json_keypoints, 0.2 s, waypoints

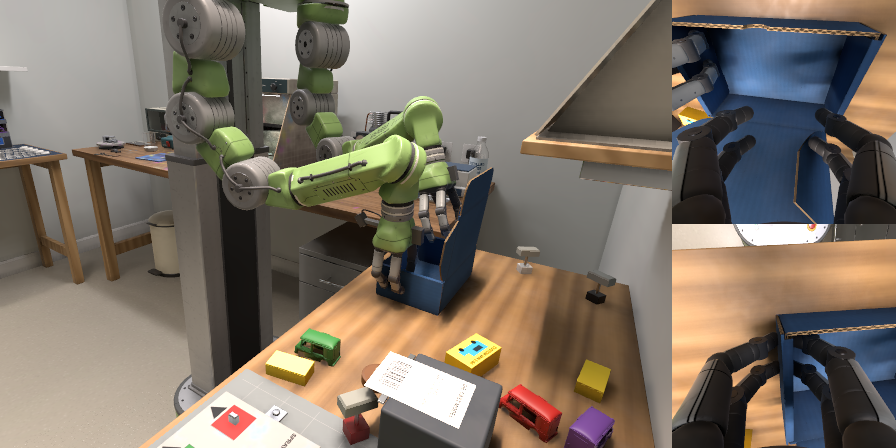R 468 -96 819, 0 12 -99, 5 99 12, 3, tips 18 -11 145, 18 8 146, -18 9 146, -18 -10 145. L 520 42 898, 37 -15 -92, 4 99 -15, 66, tips 18 41 147, 18 -41 147, -18 -41 147, -18 38 147. Base. Camera 732 -762 1199, -49 80 -34, 85 53 3
{"right": {"points": [467.9, -110.9, 937.7, 467.9, -107.8, 817.2, 469.0, -85.0, 820.0], "thumb": [18.1, -10.7, 144.6], "index": [18.4, 8.2, 145.5], "middle": [-18.4, 8.6, 145.9], "ring": [-18.4, -10.2, 145.4]}, "left": {"points": [475.1, 59.7, 1008.1, 521.7, 83.9, 892.0, 518.1, -0.7, 904.5], "thumb": [18.2, 40.8, 146.7], "index": [18.4, -40.8, 146.8], "middle": [-18.4, -41.0, 146.7], "ring": [-18.4, 37.6, 146.6]}, "base": [0.0, 0.0, 0.000]}

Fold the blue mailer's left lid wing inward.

{"right": {"points": [468.8, -110.9, 938.2, 468.7, -106.3, 817.9, 469.5, -86.5, 820.3], "thumb": [18.0, 10.5, 132.6], "index": [18.4, -25.1, 124.5], "middle": [-18.4, -24.5, 125.1], "ring": [-18.4, 29.8, 116.0]}, "left": {"points": [456.9, 74.5, 1012.8, 499.7, 99.2, 895.3, 496.5, 14.2, 907.8], "thumb": [18.2, 40.7, 146.7], "index": [18.4, -41.5, 146.2], "middle": [-18.4, -41.3, 146.7], "ring": [-18.4, 38.6, 146.6]}, "base": [0.1, -0.1, 0.000]}
